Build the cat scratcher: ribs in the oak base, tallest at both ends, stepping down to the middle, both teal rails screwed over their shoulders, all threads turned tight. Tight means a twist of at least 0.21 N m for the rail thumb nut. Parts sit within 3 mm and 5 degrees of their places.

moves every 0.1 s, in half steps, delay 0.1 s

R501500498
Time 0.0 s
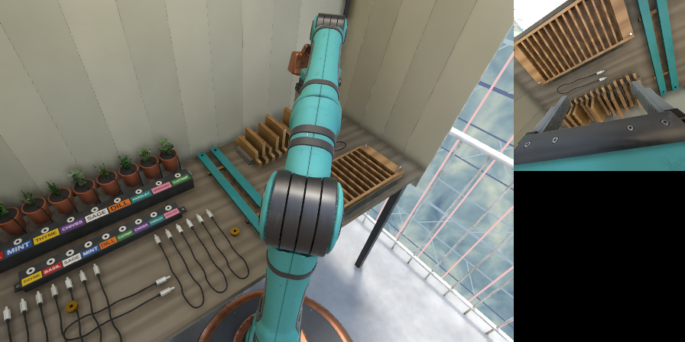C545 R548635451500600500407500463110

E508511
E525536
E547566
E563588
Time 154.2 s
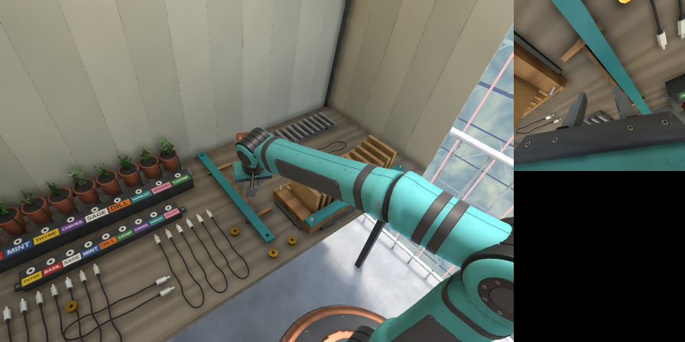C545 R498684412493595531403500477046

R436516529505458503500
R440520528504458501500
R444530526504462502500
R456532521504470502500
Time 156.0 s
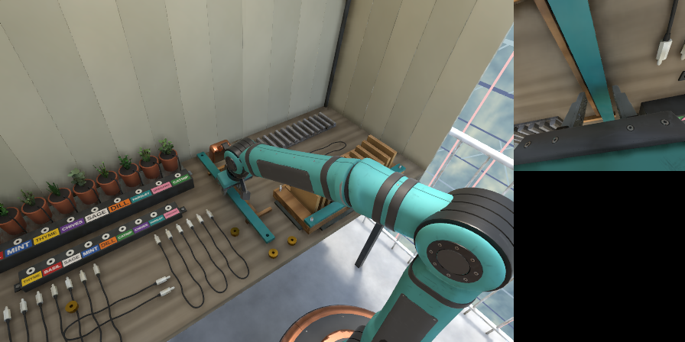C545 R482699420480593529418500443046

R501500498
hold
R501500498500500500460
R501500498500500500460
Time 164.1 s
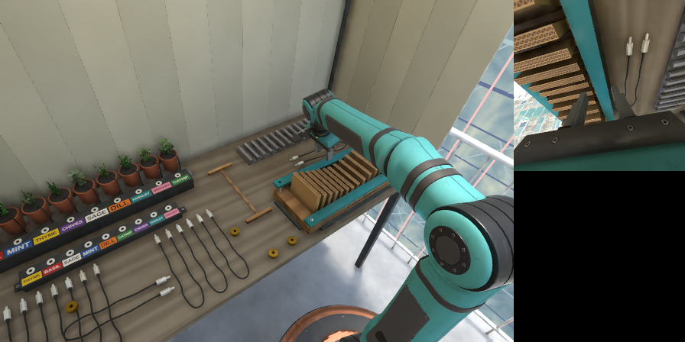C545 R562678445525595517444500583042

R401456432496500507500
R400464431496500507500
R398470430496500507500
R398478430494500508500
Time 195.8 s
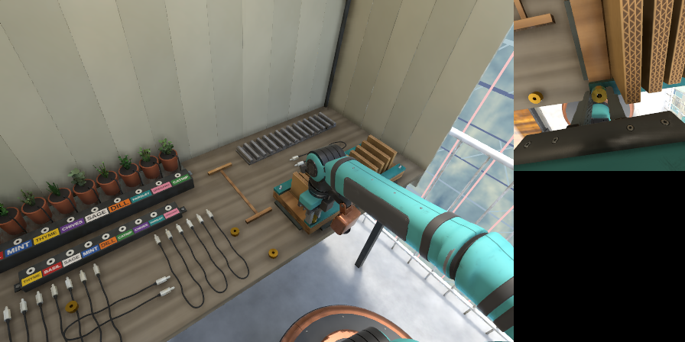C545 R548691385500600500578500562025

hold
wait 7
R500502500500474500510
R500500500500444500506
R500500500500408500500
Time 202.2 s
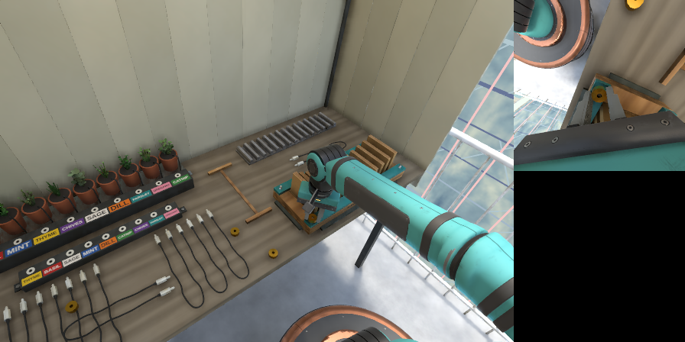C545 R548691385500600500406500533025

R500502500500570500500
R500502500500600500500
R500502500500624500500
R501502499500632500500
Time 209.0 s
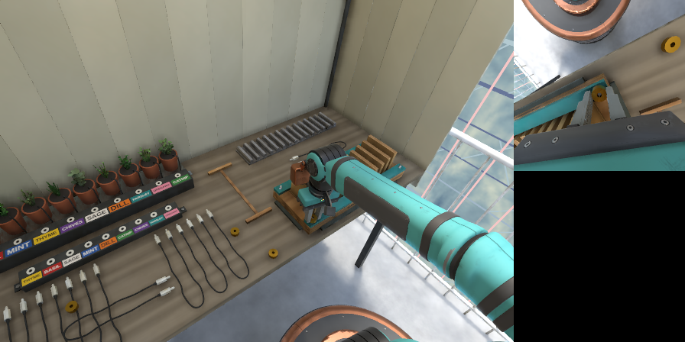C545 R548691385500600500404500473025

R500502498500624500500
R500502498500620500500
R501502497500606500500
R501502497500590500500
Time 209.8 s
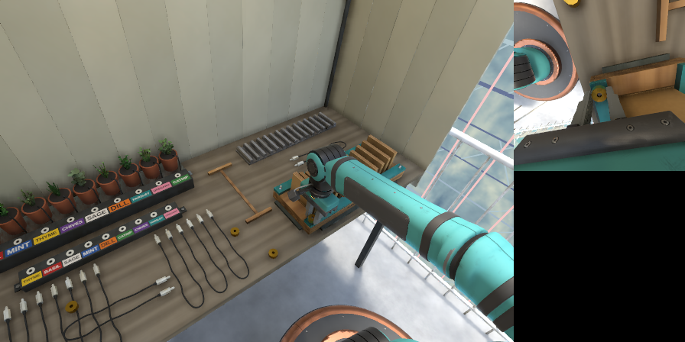C545 R548691385500600500445500583025

R501502498500544500500
R501502498500544500500
R501502498500546500500
R501502498500544500500
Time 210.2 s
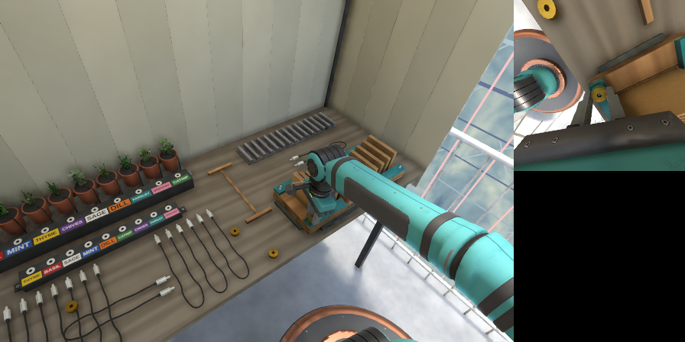C545 R548691385500600500470500595025

R500502498500532500500
hold
hold
hold
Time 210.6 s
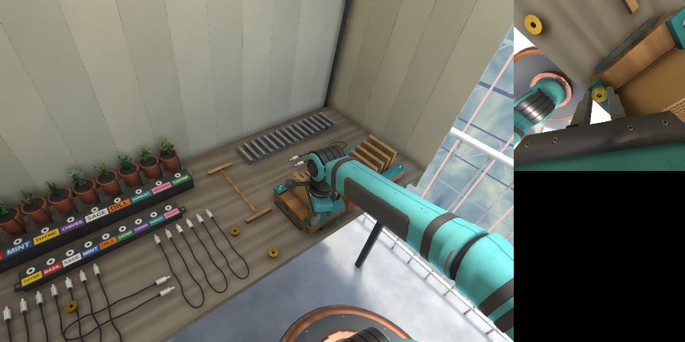C545 R548691385500600501489499599027

R500502498500502500510
R500500498500502500505
hold
hold
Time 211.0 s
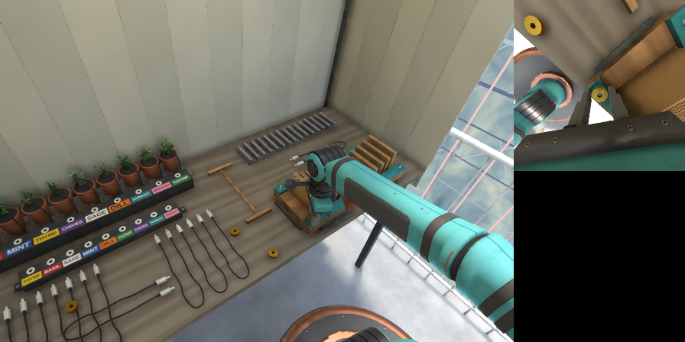C545 R548691385500600501490499599031

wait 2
R500498500
R500486500
R498472498500496500500
R489460489500486500500
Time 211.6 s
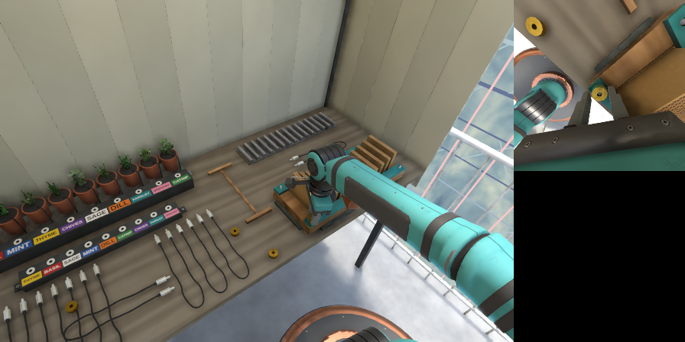C545 R548690385500600501490499600031

R478456480498474500500
R465466471500464500500
R461482467500460500500
R457498463500456500500
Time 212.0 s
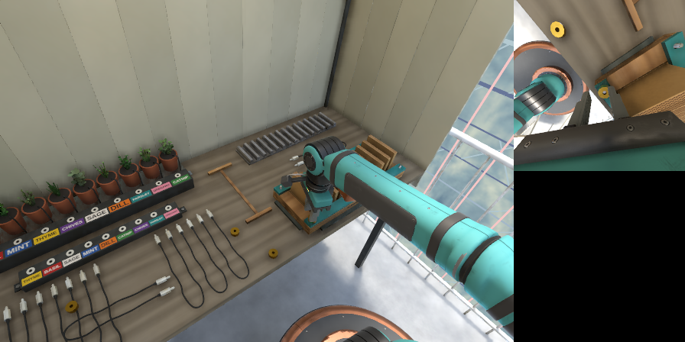C545 R543683381500600500474500596031

R457506464500456500500
R456512464500456500500
R457516464499456502500
R458520465499456502500
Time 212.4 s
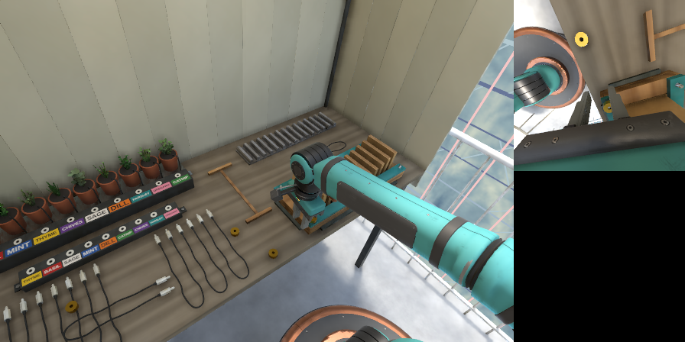C545 R536683375501600501448500586031

R456520464499454502500
R457522465500456500500
R458524463500456500500
R459528464500456500500
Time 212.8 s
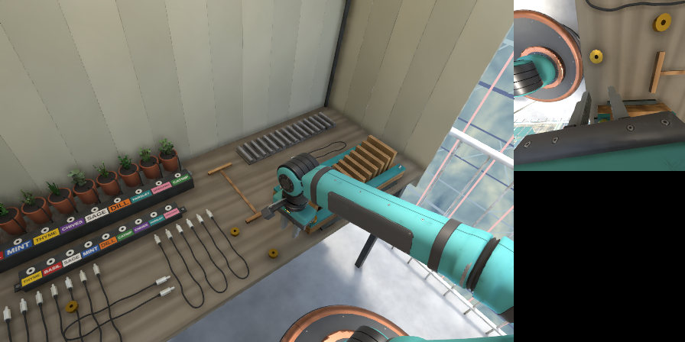C545 R528687368500600501426500568031

R459534464498456501500
R459540468498458501500
R465546470498464501500
R475542479500476500500
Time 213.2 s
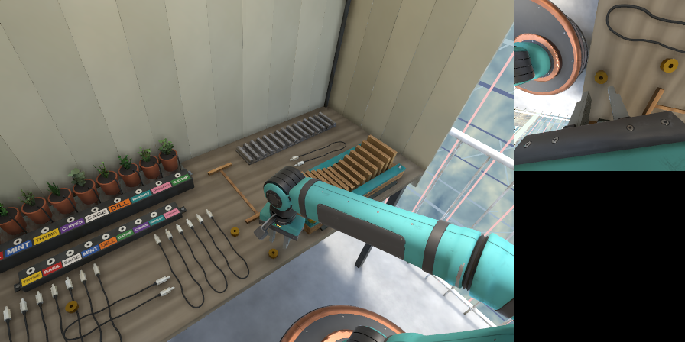C545 R520693362500600500411500545031

R488532488500488500500
R496518495501496502500
hold
hold
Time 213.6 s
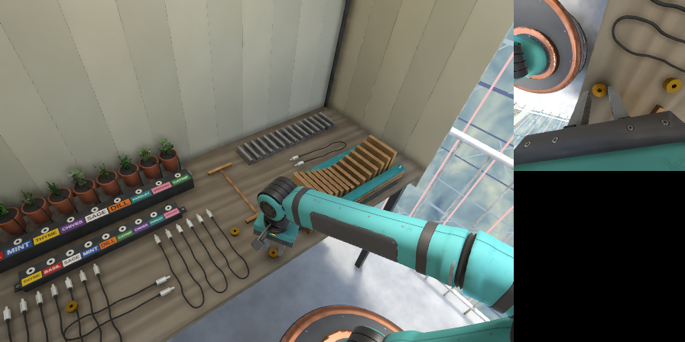C545 R518698360500600500407500538031

hold
R500508500500500500511
R500514500
R500520500
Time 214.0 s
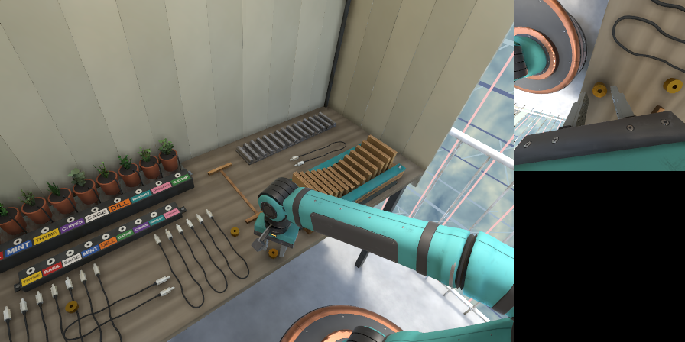C545 R518699360500600500407500538042

R502522499
R503522501
R503520501
R500514500
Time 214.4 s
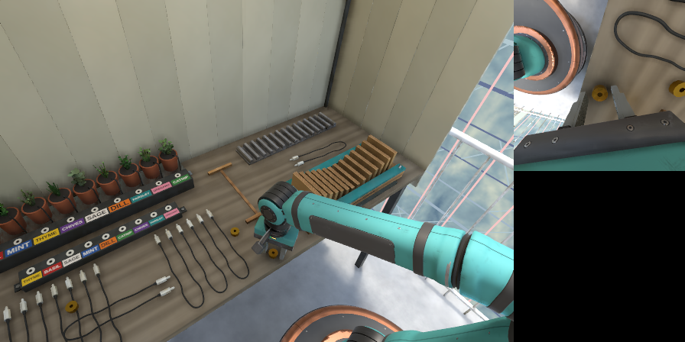C545 R518703360500600500407500538042

hold
hold
hold
R502502499500500500460
R502502499500500500460
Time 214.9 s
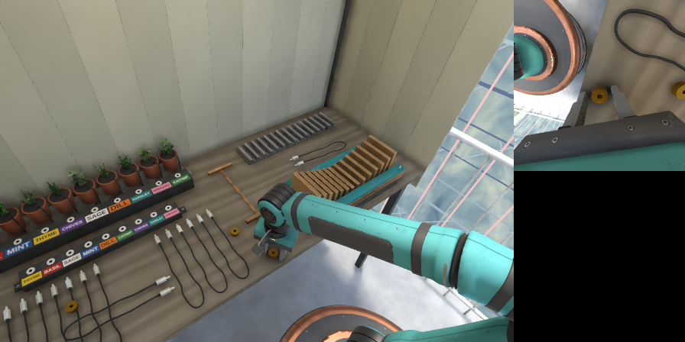C545 R518704360500600500407500538042

R500502500500500500468
hold
R500500500
R501488502500496500500
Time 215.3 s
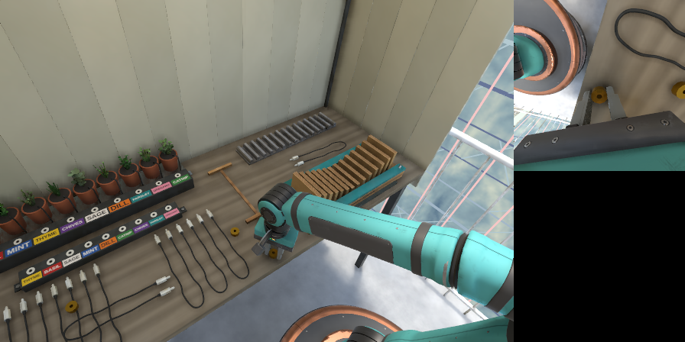C545 R518704361500600500407500538027

R501476508500490500500
R503464518500478500500
R504460528500466500500
R503462535500458500500
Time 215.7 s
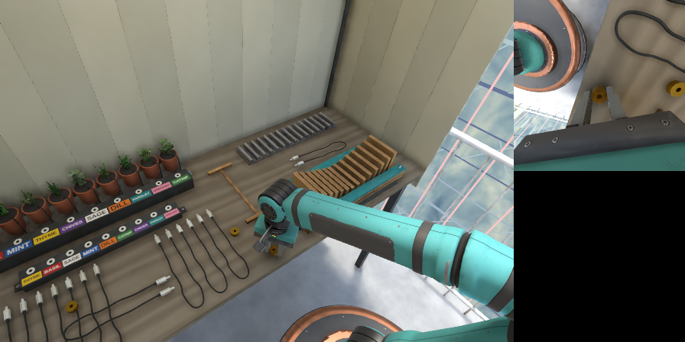C545 R518700362500600500405500532027

R504468536500456500500
R504472538500456500500
R505476536500456500500
R504478538500456500500
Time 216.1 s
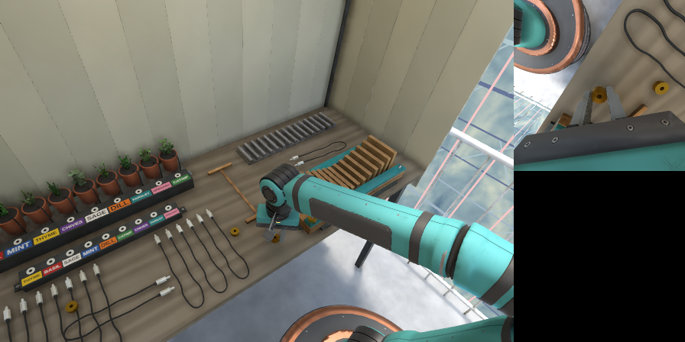C545 R519694368500600500400500509027

R506480536500458500500
R505480537502458500500
R505482537502456500500
R504482536502456500500
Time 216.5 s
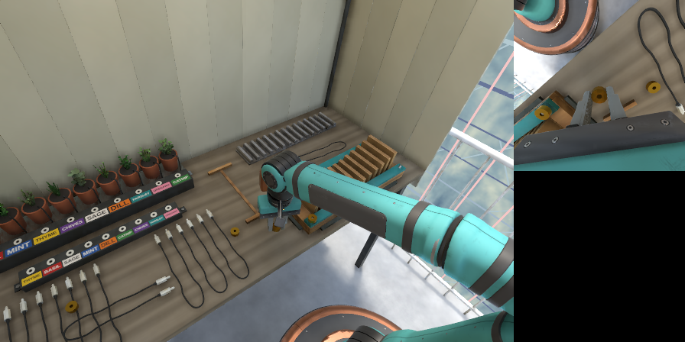C545 R519690375500600500402500479027

R504482537500456500500
R504484536500456500500
R505486537500456500500
R505486537500458500500
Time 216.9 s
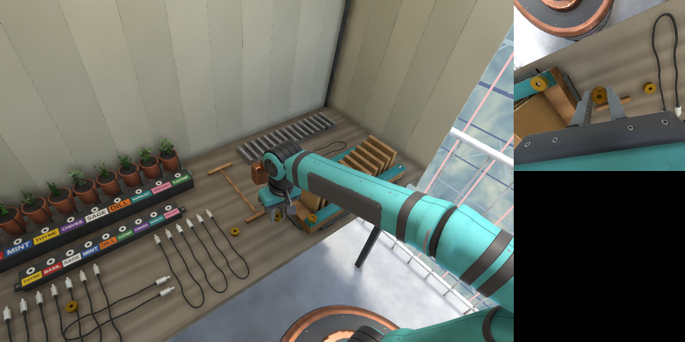C545 R520686382500600500412500452027

R505484537501458498500
R505484536501458498500
R506484536500456500500
R505486535500456500500
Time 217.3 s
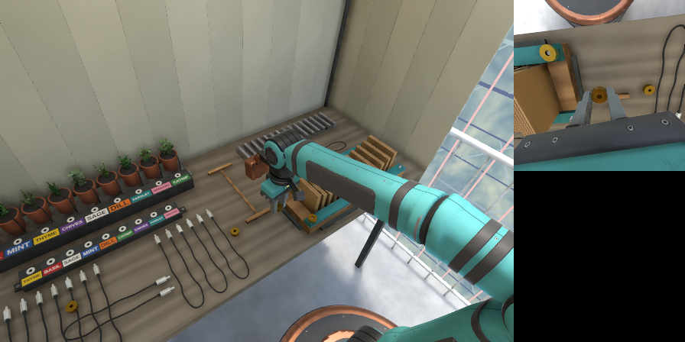C545 R521683389500600500428500430027

R504486537500456500500
R503486536500456500500
R506486537500456500500
R505486536500456500500
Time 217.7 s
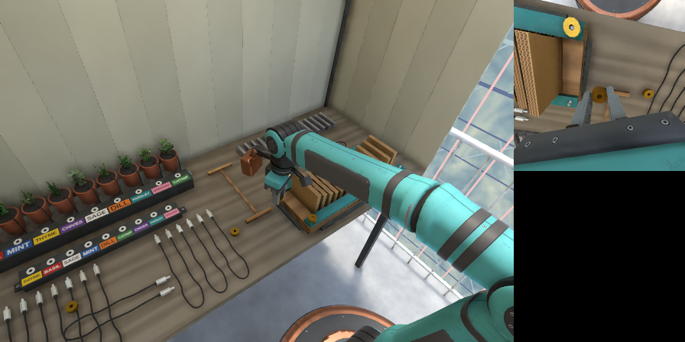C545 R521681396500600500450500413027

R506488535500458500500
R504488537500458500500
R505488536502458499500
R505490536502456500500
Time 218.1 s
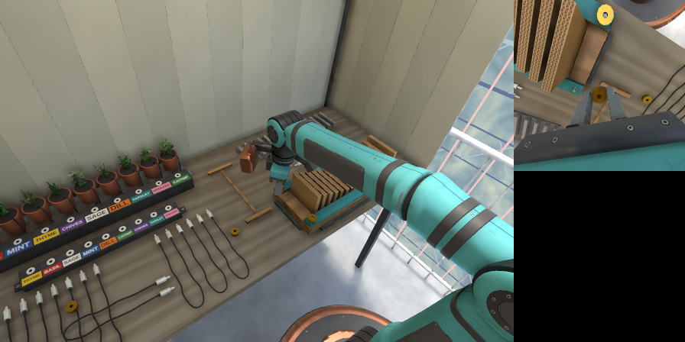C545 R522678403500600500476500403027

R504490536502456500500
R506494538500456500500
R505496536500456500500
R505502536500456500500
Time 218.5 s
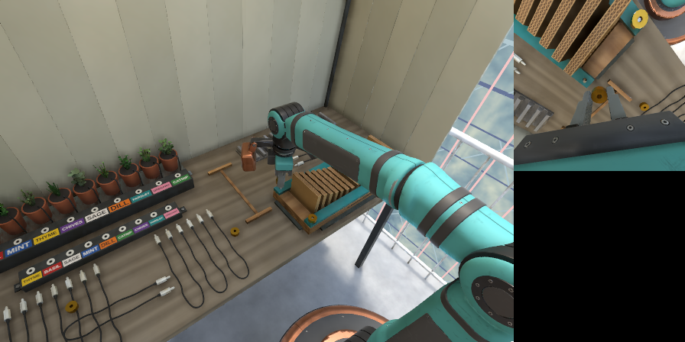C545 R523677410500600500503500400027

R505508533500458500500
R503516527500470500500
R502518515500482500500
R501512504500492500500
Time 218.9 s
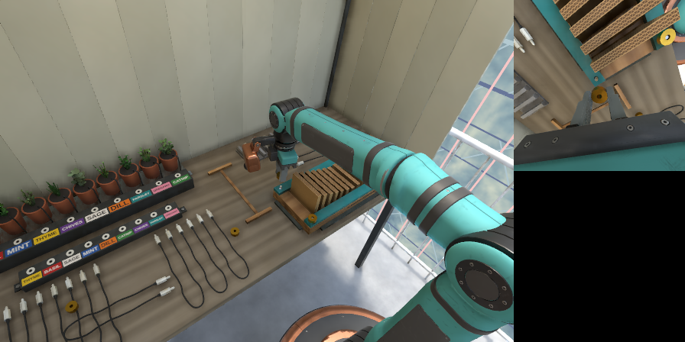C545 R524678416500600500529500404027

hold
R501502498
hold
hold
R504512499
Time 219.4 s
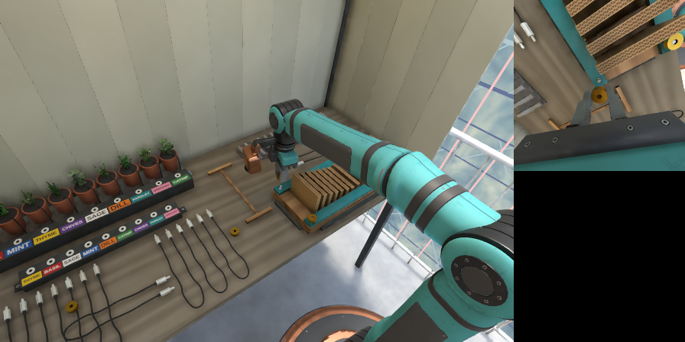C545 R524679417500600500532500405027

R506524500
R508538501
R508542501
R506538500
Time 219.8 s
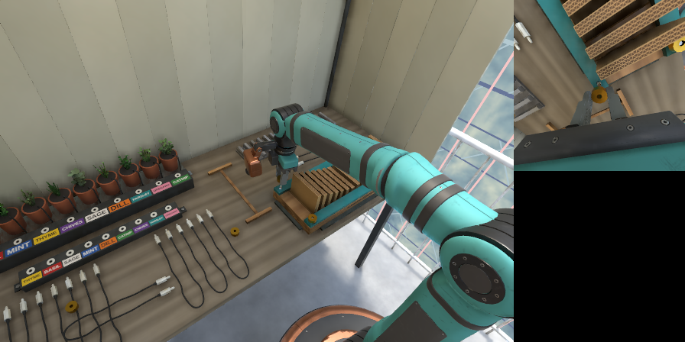C545 R525684417500600500532500405027

R503530499
R501520498
R500514500
R500512500
